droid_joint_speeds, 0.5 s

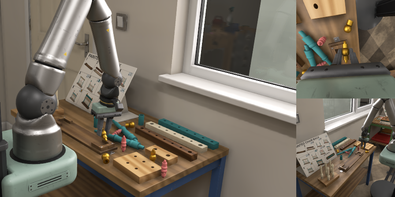R joints -6 22 5 137 13 23 96, 361 86 94, -6 11 -99, -99 12 8, 23. Torso joints 492. Base. Camera -441 -921 657, 68 66 -31, 71 -70 7

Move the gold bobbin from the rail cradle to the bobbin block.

[1.17, 0.22, 0.23, -0.09, 0.88, 0.59, -2.02, 1.00, 0.001, 0.000, 0.000, 0.000]
